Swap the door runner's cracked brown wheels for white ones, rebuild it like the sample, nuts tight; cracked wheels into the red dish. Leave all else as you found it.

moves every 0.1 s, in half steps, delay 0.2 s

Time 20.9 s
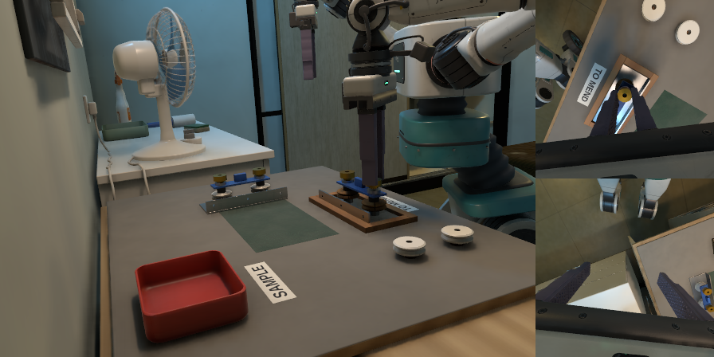C515 R524509547500600500485500401128e557454613 L538551429500600500458500409025e609480405

L500500500500390500500
L500500500500390500500
L500500500500390500500
L500500500500392500500
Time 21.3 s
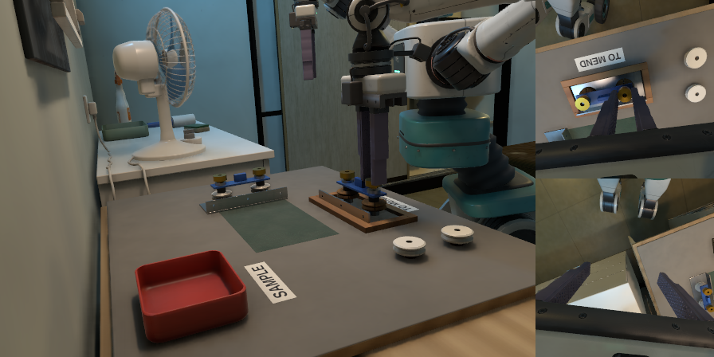C515 R524509547500600500485500401128e557455613 L538551429500600500539500408025e609476406

L500500500500392500500
L500500500500390500500
L500500500500390500500
L500500500500390500500
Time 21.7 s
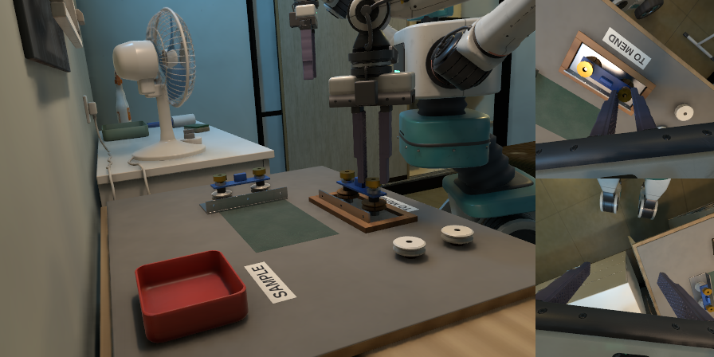C515 R524509547500600500485500401128e557455613 L538551429500600500594500466025e609469409

L500500500500390500500
L500500500500398500500
L500500500500438500500
L500500500500478500500
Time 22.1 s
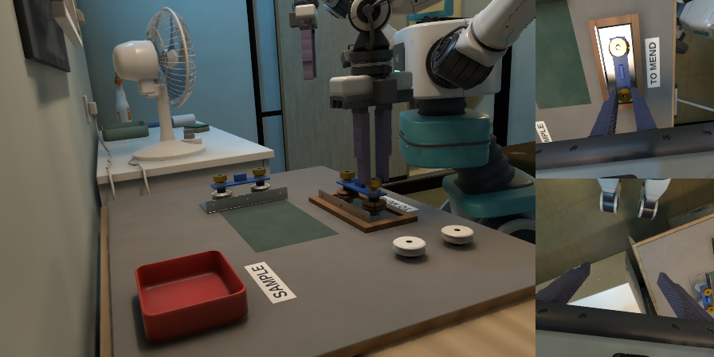C515 R524509547500600500485500401128e557455613 L538551429500600500588500548025e608461414

hold
hold
L500500500500502500510
hold
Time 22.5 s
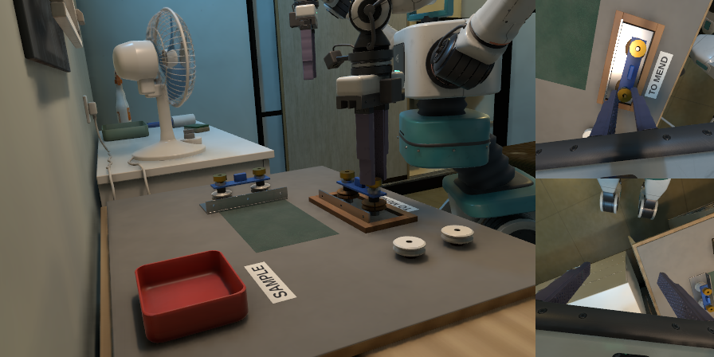C515 R524509547500600500485500401128e557455613 L538551429500600500571500571025e608458416

hold
hold
L500500500500508500500
L500500500500546500500
